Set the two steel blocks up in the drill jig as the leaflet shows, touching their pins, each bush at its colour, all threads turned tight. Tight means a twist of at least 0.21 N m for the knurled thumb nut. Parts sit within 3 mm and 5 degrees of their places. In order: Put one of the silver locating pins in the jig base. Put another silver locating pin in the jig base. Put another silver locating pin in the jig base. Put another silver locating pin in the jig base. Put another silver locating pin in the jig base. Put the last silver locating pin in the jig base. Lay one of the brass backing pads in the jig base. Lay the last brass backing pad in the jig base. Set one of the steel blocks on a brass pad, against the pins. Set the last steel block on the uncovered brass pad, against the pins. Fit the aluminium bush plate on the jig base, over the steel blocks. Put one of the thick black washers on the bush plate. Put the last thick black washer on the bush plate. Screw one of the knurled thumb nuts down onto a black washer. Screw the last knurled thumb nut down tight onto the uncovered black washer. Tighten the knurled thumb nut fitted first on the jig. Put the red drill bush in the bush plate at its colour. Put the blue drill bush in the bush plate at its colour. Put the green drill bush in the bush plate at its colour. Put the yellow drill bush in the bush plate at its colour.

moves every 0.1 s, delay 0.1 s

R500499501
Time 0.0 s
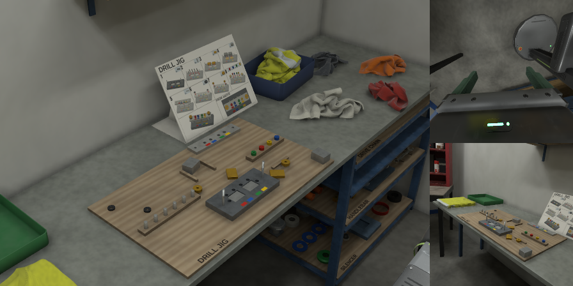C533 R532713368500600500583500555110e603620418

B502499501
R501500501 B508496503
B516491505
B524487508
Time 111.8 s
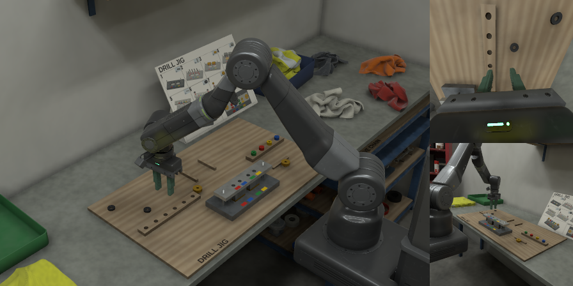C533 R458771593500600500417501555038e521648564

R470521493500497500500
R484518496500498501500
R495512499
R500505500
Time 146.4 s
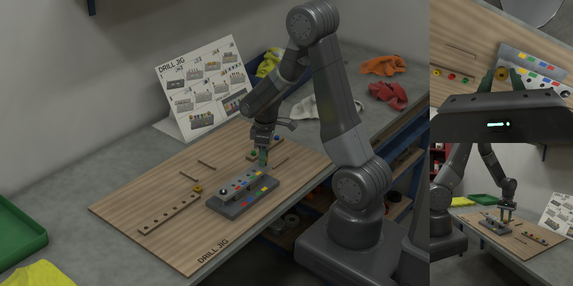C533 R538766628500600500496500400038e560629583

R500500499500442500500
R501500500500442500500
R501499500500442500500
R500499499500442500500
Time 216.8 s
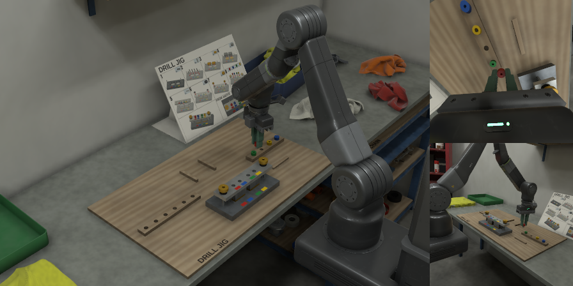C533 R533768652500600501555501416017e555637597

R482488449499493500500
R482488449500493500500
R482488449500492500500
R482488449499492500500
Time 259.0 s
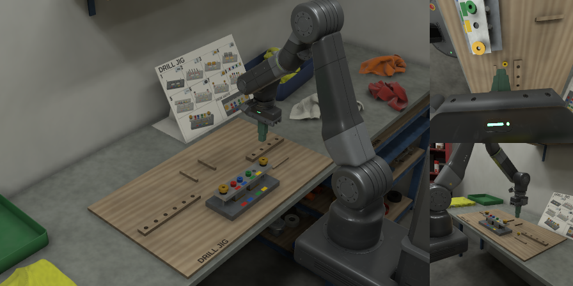C533 R536757640500600501425500566000e563628584

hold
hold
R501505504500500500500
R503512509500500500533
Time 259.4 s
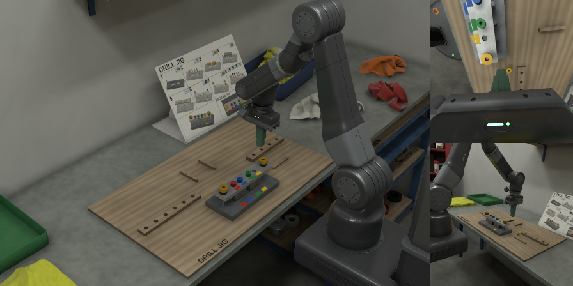C533 R536757638500600500425500566000e562628584

R505523517
R506531523
R506532523
R506528519
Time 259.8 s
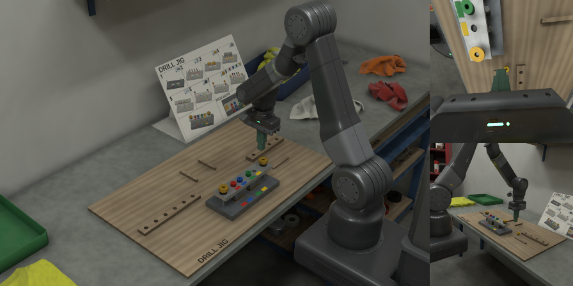C533 R538768646500600500425500566017e557636596

R504521511
R502513505
R501506501500500500500
hold
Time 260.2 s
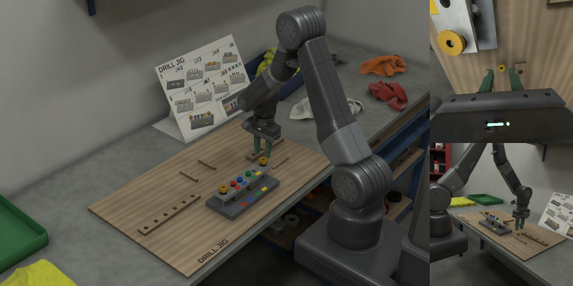C533 R539776651500600500425500566033e555640602

hold
hold
R500508498
R499516498
R499516498
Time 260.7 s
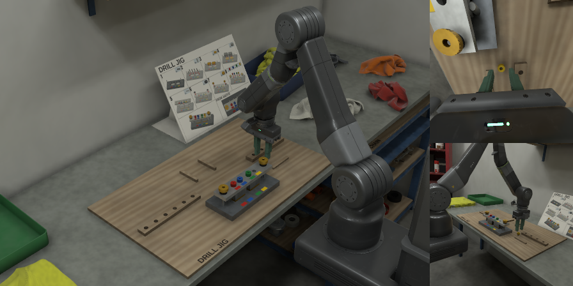C533 R539779651500600500425500566033e553643604

R500511499
R501505499
R501501499
hold
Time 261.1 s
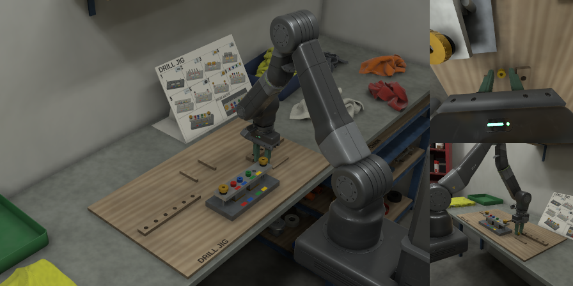C533 R539783651500600500425500566033e552645606

R500500499501500500467
hold
R500499499500500500500
hold
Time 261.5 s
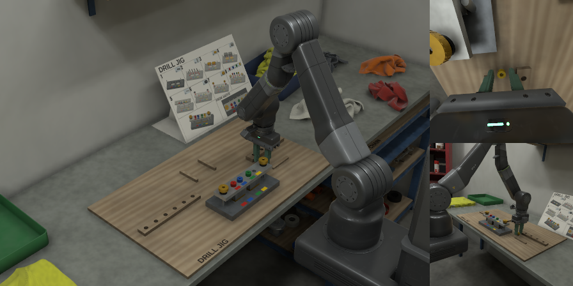C533 R539783651500600500425500566033e552645606

hold
hold
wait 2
R501495499
R501489500
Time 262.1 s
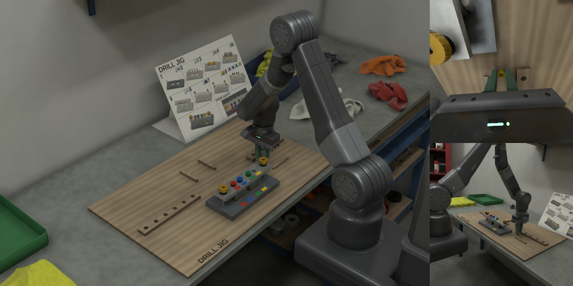C533 R539783651500600500425500566018e552645606

R500477499
R499465496
R498457491
R496455484
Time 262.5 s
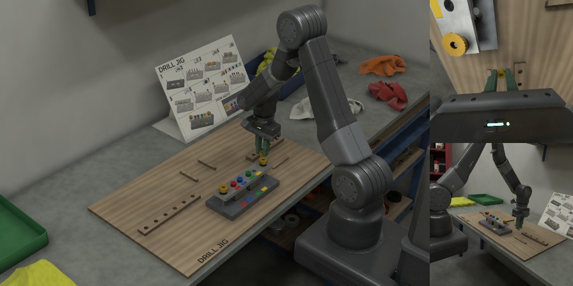C533 R539772650500600500425500567018e556639600

R494461474
R491472463
R488484456
R487496452
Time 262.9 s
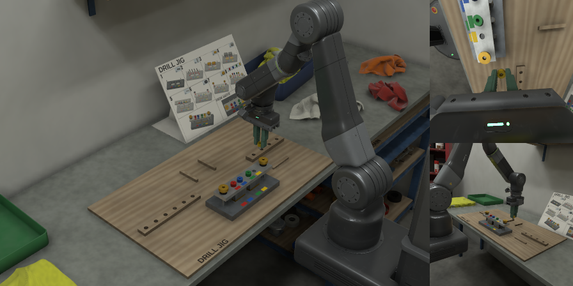C533 R535757637500600501425500567018e562629585

R489507456
R492515465
R495517477
R498515490
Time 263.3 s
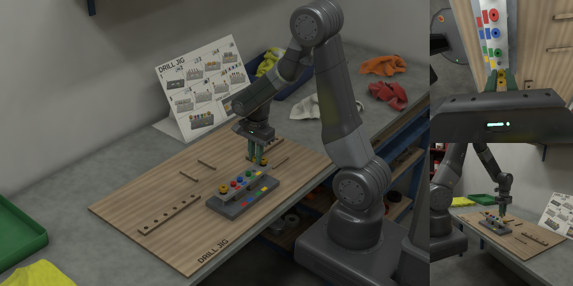C533 R531761620500600501425500566018e561626575

R500510497
hold
hold
hold
R500500500
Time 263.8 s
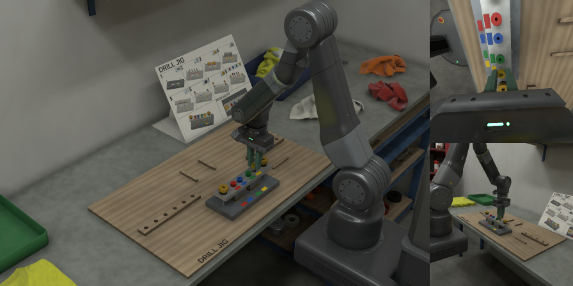C533 R530764618500600500425500566018e557628577

hold
hold
R500501499
R500503499
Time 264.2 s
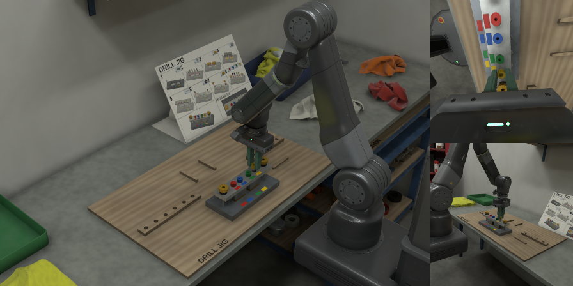C533 R530765618500600500425500566018e557628577

R501505500
R501505500
R501505499
R500505499
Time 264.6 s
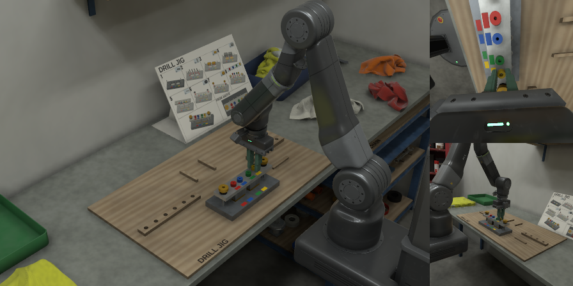C533 R530767619500600500425500566018e556629578

R500504499
R501502500
hold
hold
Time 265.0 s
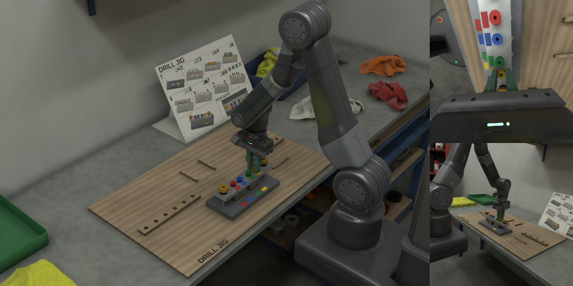C533 R530768619500600500425500566018e554630579

hold
R500500499500500500510
R500500499500500500509
hold
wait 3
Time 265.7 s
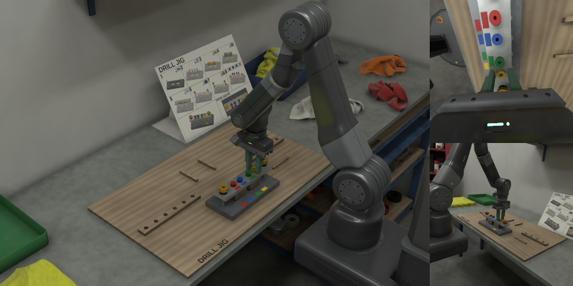C533 R530768618500600500425500566027e554630579

R501496500
R501489500
R501478499
R503466498
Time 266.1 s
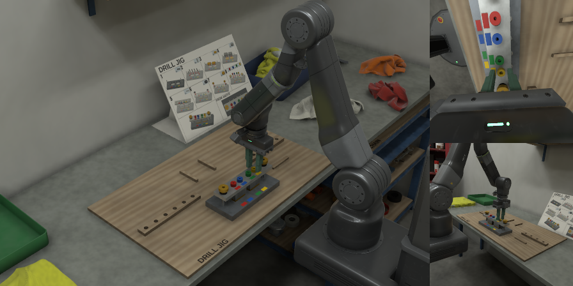C533 R530764618500600500425500566027e558627576

R505457496500500500540
R508453493500500500540
R509455491500500500540
R510460490500500500540
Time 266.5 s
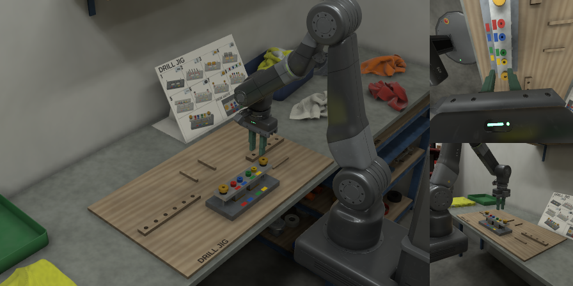C533 R533744616500600501425500566027e573620564

R509470492500500500540
R506480495499500500537
R503489497
hold
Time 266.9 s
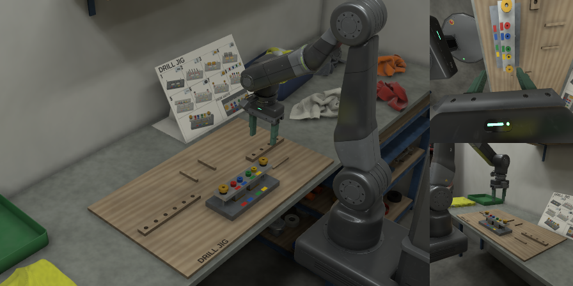C533 R536735614500600500425500567067e581618558

hold
hold
hold
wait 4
R501500501
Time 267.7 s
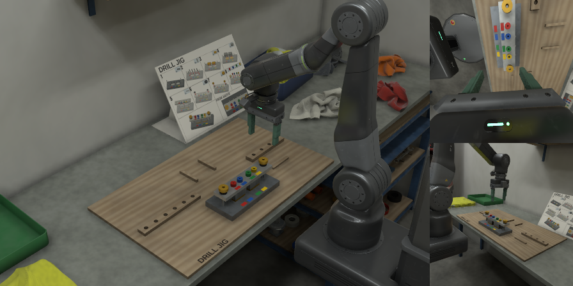C533 R536734613500600500425500566080e581618558

hold
hold
hold
hold
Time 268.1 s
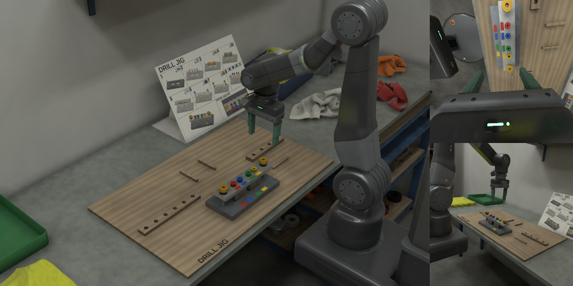C533 R536734614500600500425500566080e581618558

hold
hold
hold
hold
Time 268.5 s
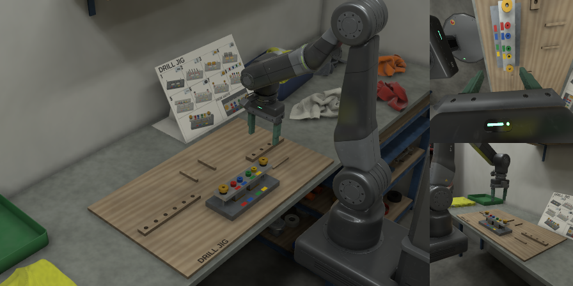C533 R536734614500600500425500566080e581618558

hold
hold
hold
hold
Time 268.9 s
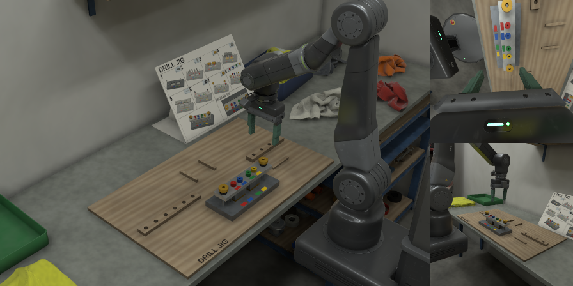C533 R536734614500600500425500566080e581618558

done
